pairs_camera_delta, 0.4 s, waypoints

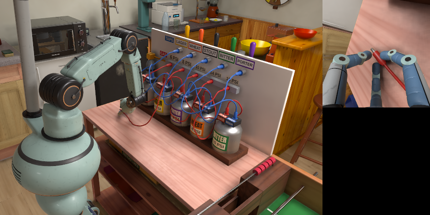R -239 14 1691, -44 24 87, 34 94 -9, 20, tips 0 -19 145, 15 8 145, -16 9 145. Base. Camera 844, 3 -88 -47

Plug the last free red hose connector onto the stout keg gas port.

position x=+0 y=+11 z=+6 rotation rx=+0.1 ry=+0.1 rz=+0.0 grip=+7 thumb thumb_x=+0 thumb_y=-1 thumb_z=+1 index index_x=+4 index_y=+4 index_z=+3 middle middle_x=-3 middle_y=+3 middle_z=+3
